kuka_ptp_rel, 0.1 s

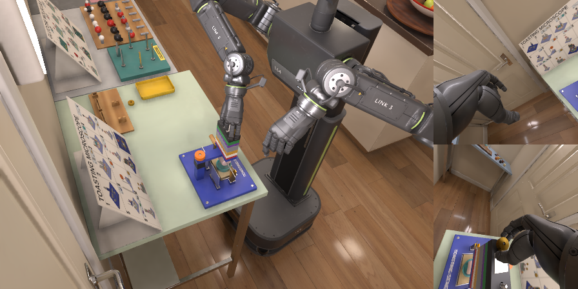R joints 125 17 -115 118 81 -41 61, 417 71 246, -1 -2 -100, 66 75 -3, 29, tips 12 19 104, 20 60 105, 5 60 105, -9 35 49, -19 35 45. L joints 142 66 -110 112 95 -81 43, 472 280 419, 0 0 -100, -100 4 0, 33, tips 13 -8 105, 12 -70 105, 5 -37 62, -9 -34 56, -18 -33 50. Torso joints 740. Base. Camera 926 606 1046, -41 -50 -76, -81 58 6

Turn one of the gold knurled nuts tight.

R: PTP_REL {A1 -5.48, A2 1.17, A3 4.93, A4 -3.64, A5 8.60, A6 -4.08, A7 -19.39}
R: GRIP(29.6)
R: SET_ring({ring_x 0.0, ring_y 0.6, ring_z -1.4})
R: SET_little({little_x -1.1, little_y 0.7, little_z -0.7})
L: GRIP(32.7)
